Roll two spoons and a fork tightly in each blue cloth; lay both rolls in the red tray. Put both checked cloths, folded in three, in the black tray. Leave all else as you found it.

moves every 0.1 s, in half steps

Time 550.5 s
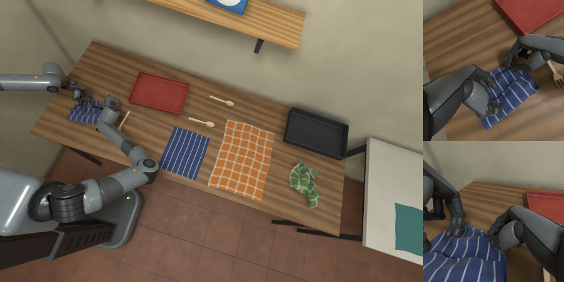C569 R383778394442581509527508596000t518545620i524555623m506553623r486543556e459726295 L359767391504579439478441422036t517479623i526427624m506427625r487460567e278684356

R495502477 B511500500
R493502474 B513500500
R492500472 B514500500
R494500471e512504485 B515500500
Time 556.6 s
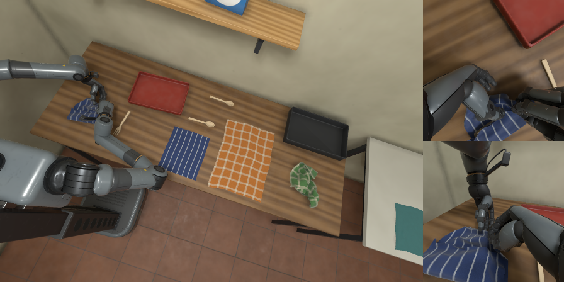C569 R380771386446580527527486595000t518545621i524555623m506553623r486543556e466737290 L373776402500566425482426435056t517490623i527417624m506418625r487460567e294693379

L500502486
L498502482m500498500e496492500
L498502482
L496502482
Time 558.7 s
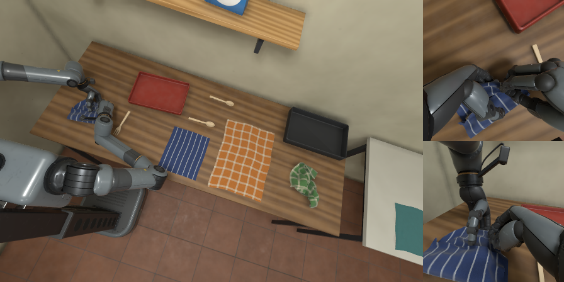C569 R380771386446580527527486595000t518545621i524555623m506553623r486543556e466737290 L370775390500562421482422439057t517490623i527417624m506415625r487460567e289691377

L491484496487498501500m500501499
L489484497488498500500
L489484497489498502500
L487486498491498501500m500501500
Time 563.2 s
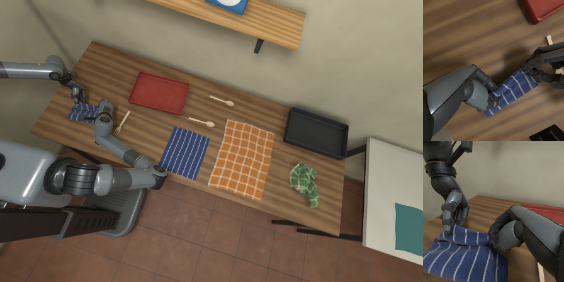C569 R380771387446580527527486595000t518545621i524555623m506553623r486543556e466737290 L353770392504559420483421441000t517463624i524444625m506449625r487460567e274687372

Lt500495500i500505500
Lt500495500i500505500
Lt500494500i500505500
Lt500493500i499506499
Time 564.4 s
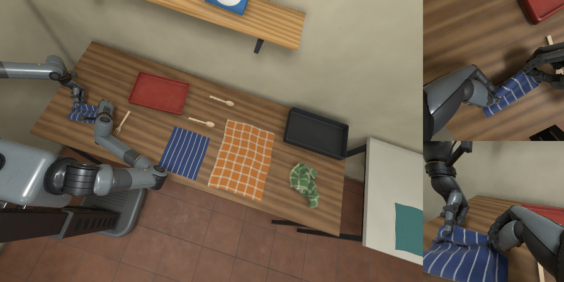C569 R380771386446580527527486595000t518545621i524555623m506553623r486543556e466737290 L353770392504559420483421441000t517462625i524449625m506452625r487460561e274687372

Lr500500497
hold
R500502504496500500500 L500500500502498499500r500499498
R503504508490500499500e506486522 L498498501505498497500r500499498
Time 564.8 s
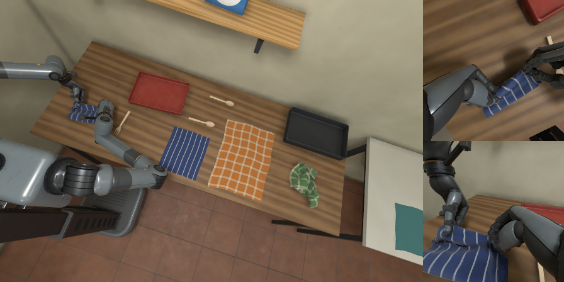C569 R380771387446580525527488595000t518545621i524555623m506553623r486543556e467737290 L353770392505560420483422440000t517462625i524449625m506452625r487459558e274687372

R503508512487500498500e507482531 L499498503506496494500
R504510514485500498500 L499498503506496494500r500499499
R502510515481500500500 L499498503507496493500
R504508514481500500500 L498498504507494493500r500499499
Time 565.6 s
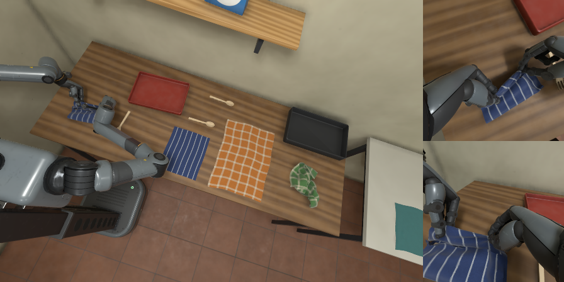C569 R381774392447584508527508596000t518545621i524555623m506553623r486543556e468731302 L353770394514566426481429432000t517462625i524449625m506452625r486457556e269685368

R502502503497500499500
hold
hold
R502500499
Rt500502499i500499499m500500499r500500501 L500500500
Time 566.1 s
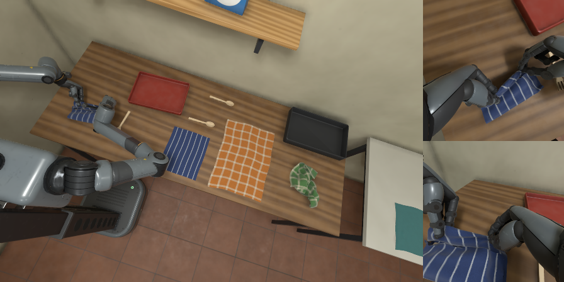C569 R381775392447584507527509596000t518545621i524555623m506553623r486543556e468731303 L353770394515566427481429432000t517462625i524449625m506452625r486457556e268685368

Rt499486503i501511502m500513502r500499505
Rt499470503i502524501m500526502r500496507
Rt499467503i502521502m500522502r500498507
Ri502518500m500518500r500500506
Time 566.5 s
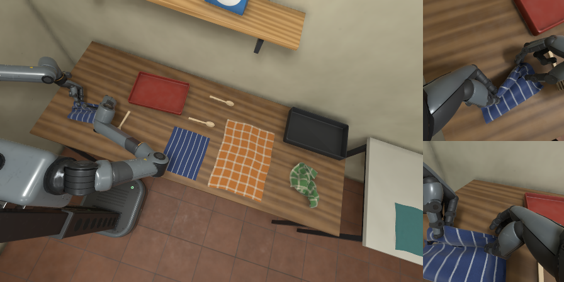C569 R382775392447584507527509596043t517517624i526577625m506576625r487540564e468731303 L353770394515566427481429432000t516462625i524449625m506452625r486457556e268685368

Rr500501504
Rr500500502
Rm500502500
hold
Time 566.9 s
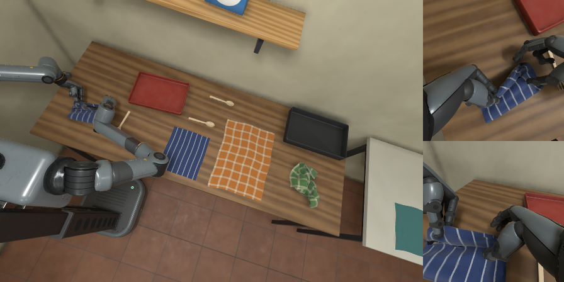C569 R382775392447584507527509596056t516510624i527583625m506583625r487540567e468731303 L353770394515566427481429432000t516462625i524449625m506452625r486457556e268685368

hold
hold
hold
R502498503497500499500 L500500500502500499500
R506494506493500500500 L499498498503500498500
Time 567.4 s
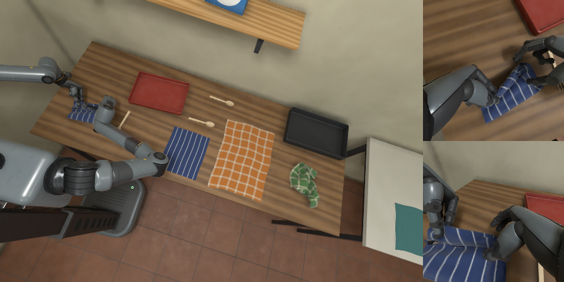C569 R382775392447584507527509596056t516510624i527583625m506583625r487540567e468730303 L353770394515567427481429432000t516462625i524449625m506452625r486457556e268685368

R509490511487500498500 L499496498503500498500
R509486515485498498500 L499496498504498495500
R509486518480498498500 L499496498506498494500
R506488517479498501500 L499496498507498496500
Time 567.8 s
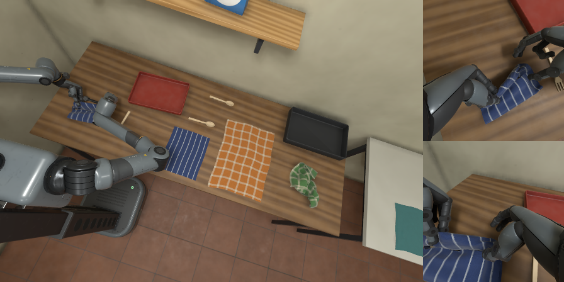C569 R384772395448585497527520594056t516510624i527583625m506583625r487540567e469726309 L353769393517569429479432429000t516462625i524449625m506452625r486457556e266684367

R502488515479498501500 L497494499507498496500
R504488514479498501500 L498496497507498496500
R502486515478498502500 L499496498507498496500
R503488517478500502500 L499496498507498496500
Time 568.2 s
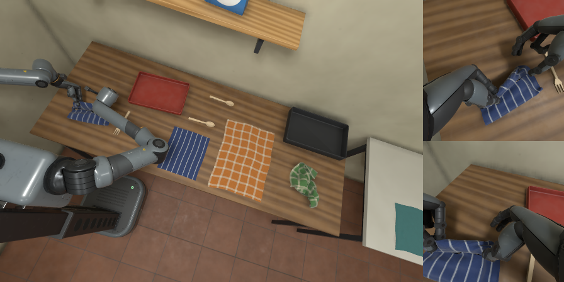C569 R384770397446583483525535590056t516510624i527583625m506583625r487540567e467721317 L353768393520572433478437426000t516462625i524449625m506452625r486457556e263683365

R501488516479500501500e490476537 L499496498506498494500
R498490515479498501500 L498496497506498494500
R495492515479496501500 L496496498507498496500
R491494512479496501500 L497494499507498496500
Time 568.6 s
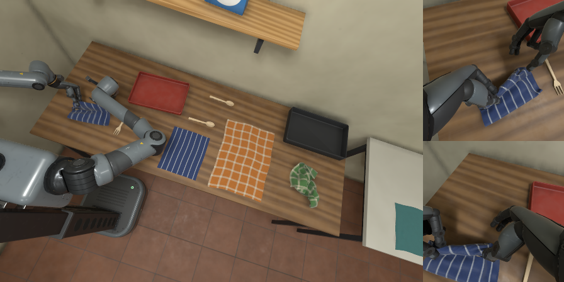C569 R384768400446579471524548585056t516510624i527583625m506583625r487540567e464717324 L352767393524573436477441423000t516462625i524449625m506452625r486457556e261683362

R487496513479496501500 L499496498507498496500
R484498512478496499500 L499496498507498496500
R483500511478496499500 L498496497505498497500
R480500510479496501500 L498496497507498496500
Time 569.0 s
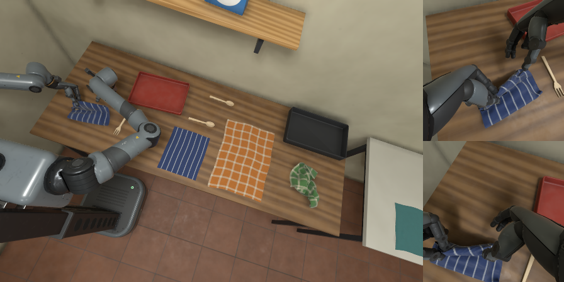C569 R381767402446572455521563575056t516510624i527583625m506583625r487540567e458715332 L352766393527576441477446419000t516462625i524449625m506452625r486457556e259682360

R480502510481496500500 L498496497507500496500
R480504510481496500500 L499496498506498494500
R479508508483496499500 L499496498506498494500
R478510506488498500500 L499496498507498496500
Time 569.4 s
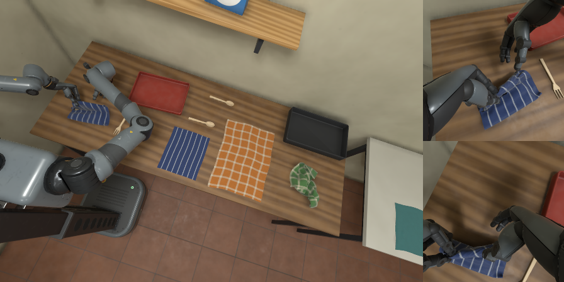C569 R377768404448564444518573566056t516510624i527583625m506583625r487540567e449714339 L352766393531578445476451417000t516462625i524449625m506452625r486457556e256682358

R479516504 L497496499507498496500
R479520501497500499500 L498494497507498496500
R484520501 L498496497505498497500
R486518500 L499496498505498497500
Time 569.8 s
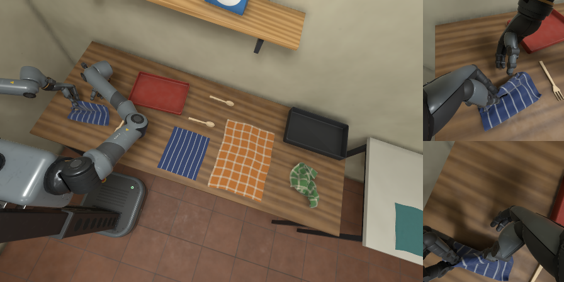C569 R373771405448562442518575564056t516510624i527583625m506583625r487540567e444715341 L351765392533579449475455414000t516462625i524449625m506452625r486457556e254681356

R488514500
R491510501 L500498500503500498500
R496506500
hold
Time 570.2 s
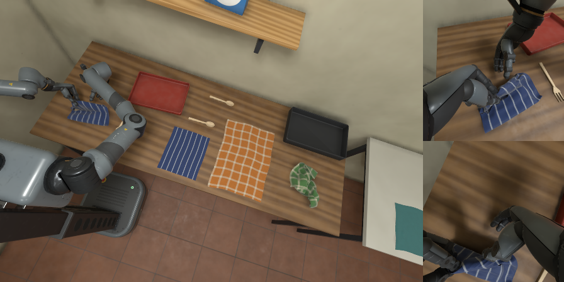C569 R370774405448562442518575564056t516510624i527583625m506583625r487540567e443716341 L351764393535580451475458413000t516462625i524449625m506452625r486457556e253681355

hold
hold
hold
hold
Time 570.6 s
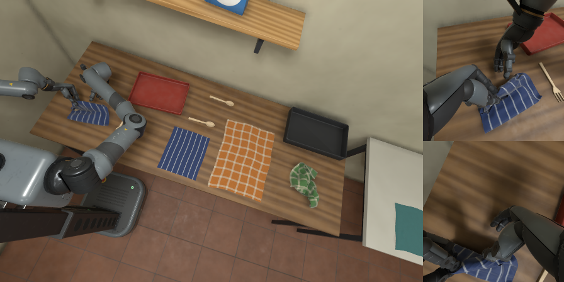C569 R370774405448563442518575564056t516510624i527583625m506583625r487540567e443716341 L351764393535580451475458413000t516462625i524449625m506452625r486457556e253681355

hold
hold
hold
R498498497t500495500i500505500m500505500
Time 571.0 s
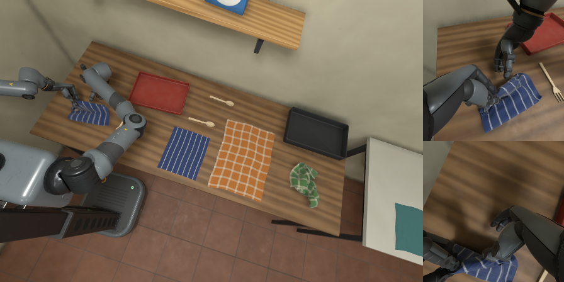C569 R370774405448563442518575564056t516510624i527583625m506583625r487540567e443716341 L351764393535580451475458413000t516462625i524449625m506452625r486457556e253681355

R496498490t500493500i501507500m500507500
R492498484497498499500
R490500480
R489498479497498499500
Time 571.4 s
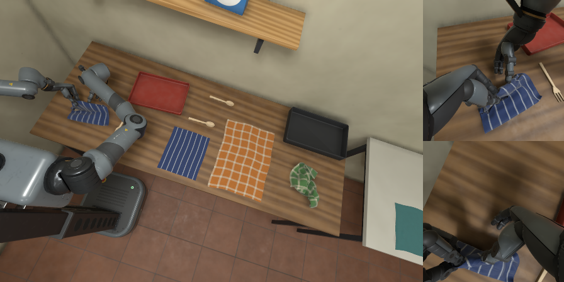C569 R369774402449562441518575563069t516504624i527590625m506589625r487540567e443716340 L351764393535580451475458413000t516462625i524449625m506452625r486457556e253681355

R492498479497498499500
R489498479497496499500
R491500477497498499500
R491500477497500499500
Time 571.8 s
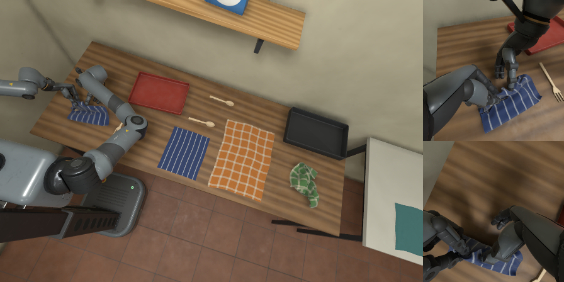C569 R367773397450561439517576562070t516503624i528590625m506590625r487540567e444717339 L351764393535580451475458413000t516462625i524449625m506452625r486457556e253681355

R494500478496500500500
R492500476
R494500478
R494498478498500501500
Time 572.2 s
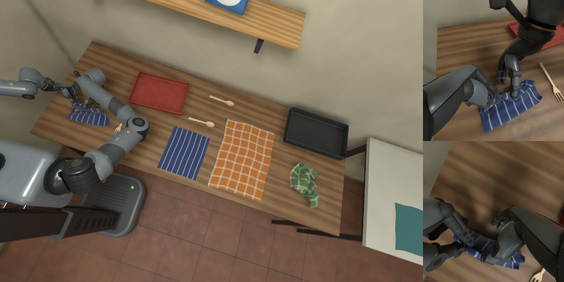C569 R365773392450560438517578561070t516503624i528590625m506590625r487540567e446718338 L351764393535580451475458413000t516462625i524449625m506452625r486457556e253681355

R494498478496500500500e508496497
R496492482493498500500
R498486485491496501500
R501482490488496503500
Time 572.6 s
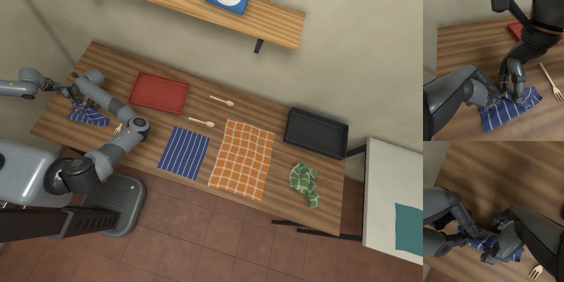C569 R364772388450557434516580557070t516503624i528590625m506590625r487540567e447718338 L351764393535580451475458413000t516462625i524449625m506452625r486457556e253681355

R504480495487496501500
R510480496488496500500
R511480495491498501500
R516484495494498501500
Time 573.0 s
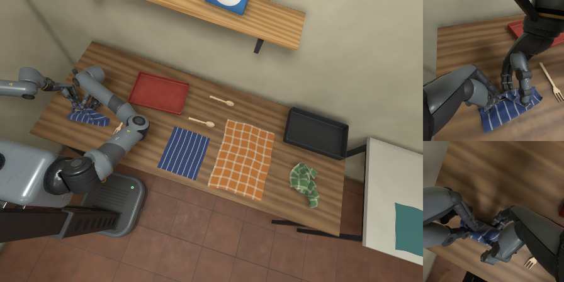C569 R366767387451550429514585551070t516503624i528590625m506590625r487540567e446716339 L351765393535580451475458413000t516462625i524449625m506452625r486457556e253681355

R519488493496498500500
R517492494
R517492497497498499500
R512494497
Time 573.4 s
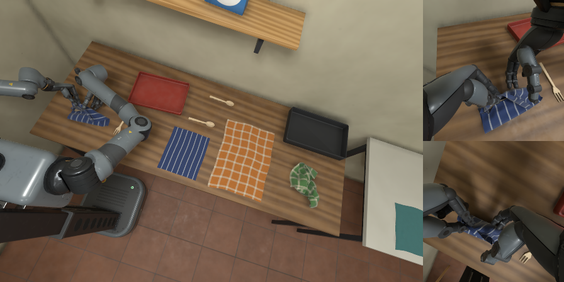C569 R370765386452549427514586549070t516503624i528590625m506590625r487540567e449715338 L351764392535580451475458413000t516462625i524449625m506452625r486457556e253681355

R506496499
hold
R502500499
hold
hold
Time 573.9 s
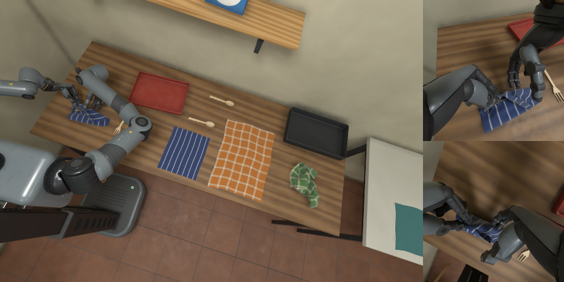C569 R371765385452548427514587548070t516503624i528590625m506590625r487540567e449715338 L351764393535580451475458413000t516462625i524449625m506452625r486457556e253681355

R501498497503504501500t501501500i500498500m500497500
R502498496507506500500t501507500i499493500m500492500
R503500493510508501500t500510500i499489500m500488500
R504500491514510500500t500510500i499489500m500488500
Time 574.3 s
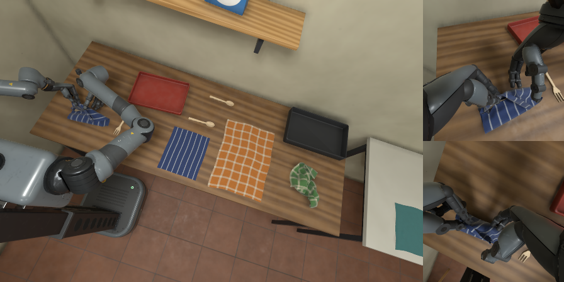C569 R371764385449551431515584552058t517509624i527584625m506583625r487540567e452716336 L351764393535580451475458413000t516462625i524449625m506452625r486457556e253681355

R504500491514512500500t500510500i499489500m500488500
R504500491515514502500t500509500i499488500m500489500
R504500491515514502500t500509500i499494500m500495500
R504500491514512500500t500509500i499494500m500496500
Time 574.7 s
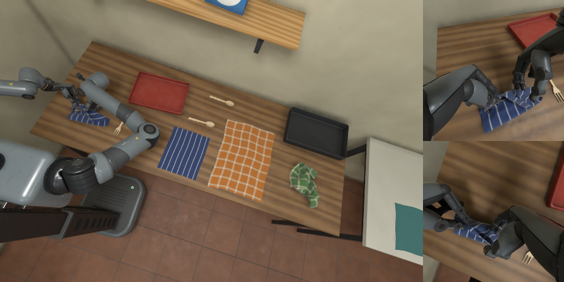C569 R371765383443559443520578559034t517520624i526570625m506569625r487540567e458717330 L351764393535580451475458413000t516462625i524449625m506452625r486457556e253681355

R503502489514512500500t500503499i500496499m500497499
R503502489516512499500t500501500i500497500m500498500
R504500491516512499500t500501500i500498500
R504500491515512502500t500508498i500497499m500497499r500500499
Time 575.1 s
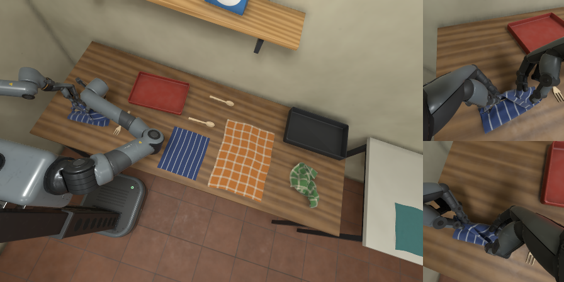C569 R372765382439565455526571566027t517524624i525567625m506567625r487540567e463719324 L351764393535580451475458413000t516462625i524449625m506452625r486457556e253681355

R504502491515512502500t500502500i500500499m500499500r500500501
R504502491514512500500t500501500i500501500m500501500r500500501
R503500489514512500500m500502501r500500501
R503502489515514502500
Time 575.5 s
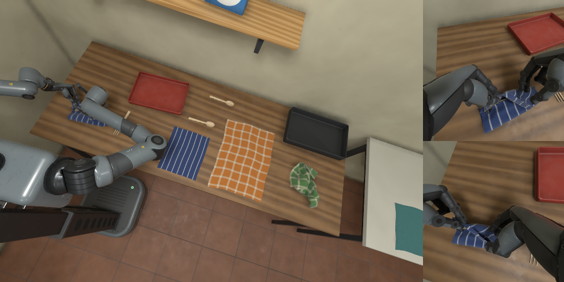C569 R372766380435569468532563571024t517526623i525567624m506567624r487540567e466721318 L351764393535580451475458413000t516462625i524449625m506452625r486457556e253681355

R503502489515514502500
R504502491514512500500
R502502492516512499500
R499502491514512500500
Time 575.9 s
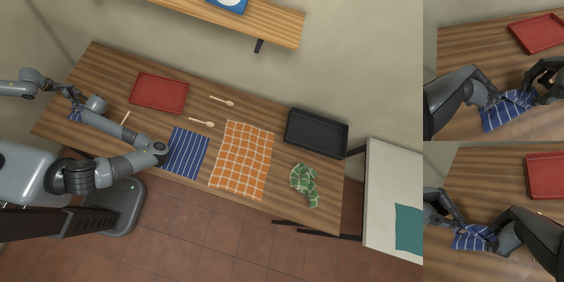C569 R373766379432571483538554575025t517526624i525567625m506568625r487540567e468724312 L351764392535580451475458413000t516462625i524449625m506452625r486457556e253681355

R499504491510508501500
R497508492507506500500
R493512493
R491512494e497504499
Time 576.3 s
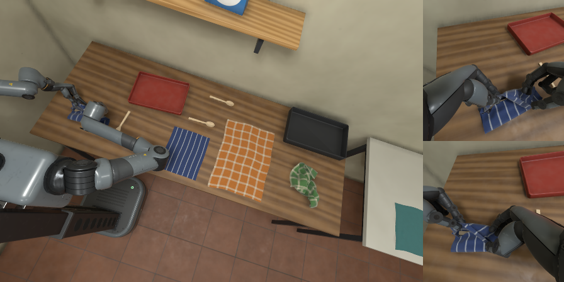C569 R372767377431572490542550576025t517526624i525567625m506568625r487540567e468727309 L351764392535580451475458413000t516462625i524449625m506452625r486457556e253681355

R493510497e499500503
R494508499
R494506499
R496504498
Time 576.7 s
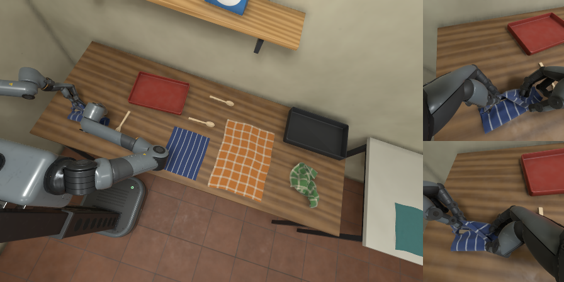C569 R371769377431572490542550576025t517526624i525567625m506568625r487540567e468727309 L351764393535580451475458413000t516462625i524449625m506452625r486457556e253681355

hold
hold
hold
R497502499
R497504499
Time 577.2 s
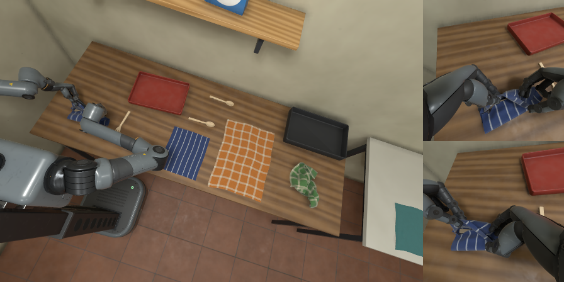C569 R370770376431572490542550576025t517526624i525567625m506568625r487540567e467727309 L351764393535580451475458413000t516462625i524449625m506452625r486457556e253681355

R494508499
R492508498
R490508499
R490510499
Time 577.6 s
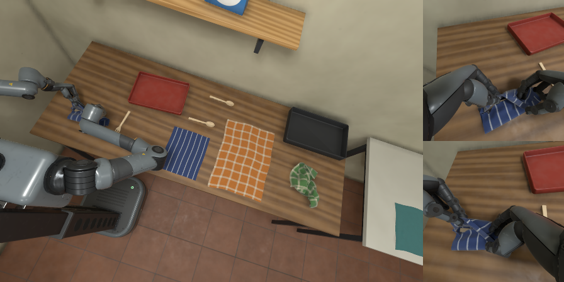C569 R369772376431572490542550576025t517526624i525567625m506568625r487540567e466729309 L351764393535580451475458413000t516462625i524449625m506452625r486457556e253681355

R492508498
R494506499
R496506498
R497504499
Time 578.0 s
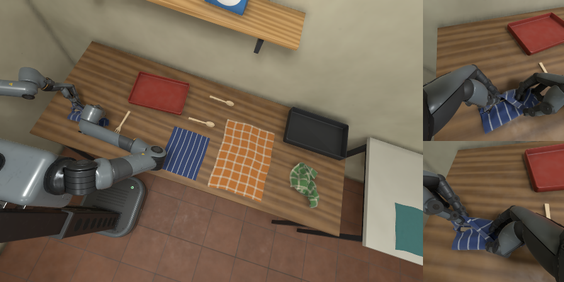C569 R367773376431572490542550576025t517526624i525567625m506568625r487540567e465730310 L351764393535580451475458413000t516462625i524449625m506452625r486457556e253681355

hold
hold
R499500498
hold
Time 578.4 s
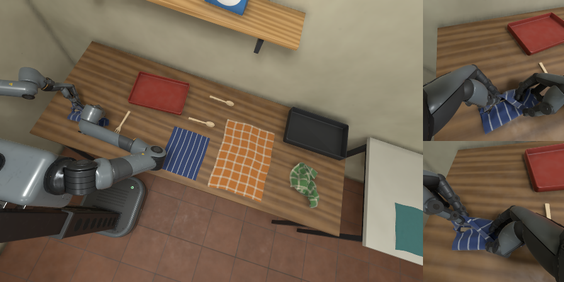C569 R367773376431572490542550576025t517526624i525567625m506567625r487540567e465730310 L351764393535580451475458413000t516462625i524449625m506452625r486457556e253681355

Rt500503500i500497500m500497500
Rt500505500i500495500m500494500
R498502501t500505500
Rt500504500i500495500m500494500
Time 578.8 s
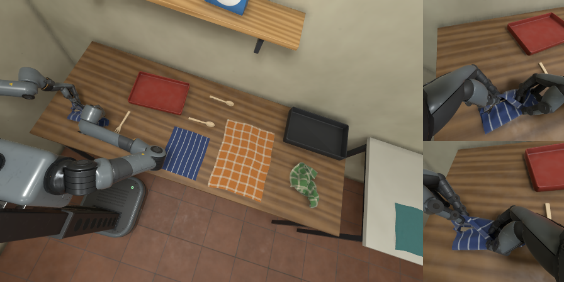C569 R367774376431572490542550576015t517531624i525563625m506562625r487540567e465730310 L351764393535580451475458413000t516462625i524449625m506452625r486457556e253681355

R500500500t500504500i500495500m500494500
Rt500504500i500495500m500494500
Rt500504500i500495500m500494500
Rt500504500i500495500m500494500
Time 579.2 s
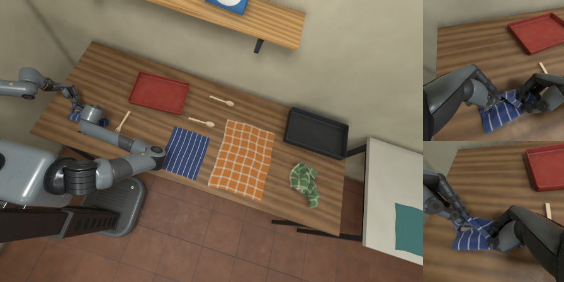C569 R367774376431572490542550576004t517535624i524557625m506555625r487540567e465730310 L351764392535580451475458413000t516462625i524449625m506452625r486457556e253681355

R499502498t500504500i499495500m500494500
Rt500504500i499494500m500494499
Rt500505500i499494499m500495499
Rt500505500i499494499
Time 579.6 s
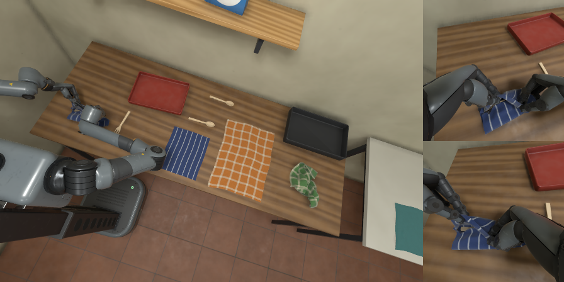C569 R367774376431572490542550576000t517538624i524552625m506549625r487540567e465730310 L351764393535580451475458413000t516462625i524449625m506452625r486457556e253681355

Rt500506500
Rt500506498m500497499r500500499
Rt501512496i499492498m500493497r500500497
Rt502518493i499489496m500490495
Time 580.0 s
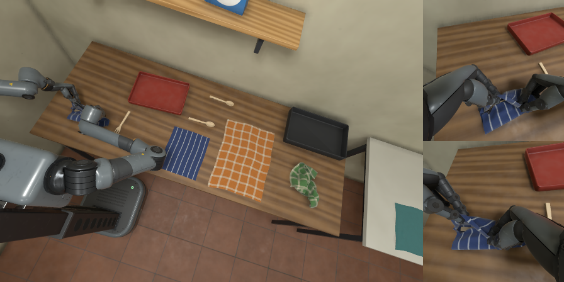C569 R367774376431572490542550576000t516539625i524551625m506549625r487540566e465730310 L351764393535580451475458413000t516462625i524449625m506452625r486457556e253681355

Rt502520493i499489496r500500497
Rr500500497
R500498500r500500497 L499500498
R503496501503498498500r500500497 L500500496504500500500
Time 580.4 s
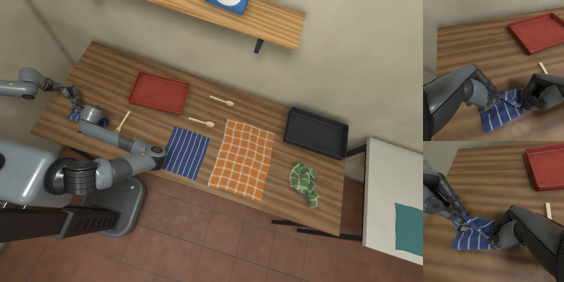C569 R367774376431572491542550576000t516540624i524550625m506548625r487540562e465730310 L351764392535580452475458413000t516462625i524449625m506452625r486457556e253681355

R506494499507494496500r500500497 L500500493509500499500
R510494496507492493500 L502500487512500497500
R511492495509490492500r500501497 L502500485517500497500
R512490497511488491500 L501500483520500497500
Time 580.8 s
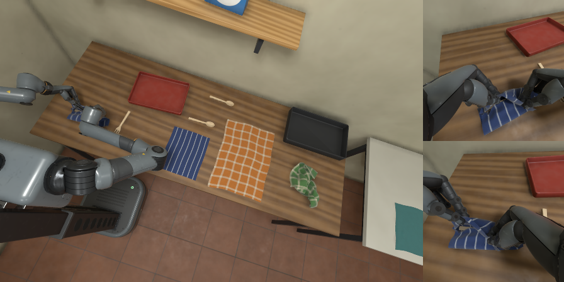C569 R369773375435575491540544581000t516540624i524550625m506548625r487541559e466729309 L352765390536584459474466409000t516462625i524449625m506452625r486457556e251682352

R512488497513488490500 L502500485520500497500
R514490496511488488500r500501499 L502502485518500496500
R514492496511488488500 L503502482517502497500e489508486
R512492497513490490500r500501499 L501502483517502497500e489508486
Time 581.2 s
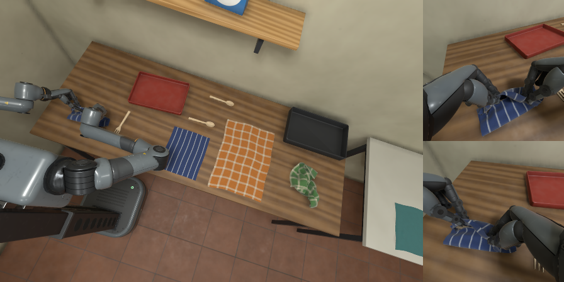C569 R372770375443582493535532588000t516540624i524550625m506548625r487542557e469726309 L352765387537588472473481406000t516462625i524449625m506452625r486457556e248684348

R512494497514490492500 L501502483515500498500e492510486
R511496495514488492500i499490496 L499504484512498497500
R510496494515488491500 L499504487512498497500
R513498494515490491500 L498504485511500498500
